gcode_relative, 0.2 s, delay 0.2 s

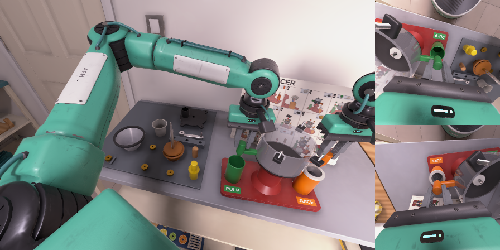R 611 -85 193, 0 0 -100, -50 87 0, 23. L 507 127 193, 0 0 -100, -43 90 0, 22. Base. Head 36 40. Camera 123 50 565, 62 45 -64, 59 -81 0

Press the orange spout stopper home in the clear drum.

T1 G91 G1 X-0.5 Y-0.3 Z2.8 A0.0 B0.0 C0.0 S14.1
T2 G91 G1 X-1.1 Y-0.2 Z2.6 A0.0 B0.0 C0.0 S13.8
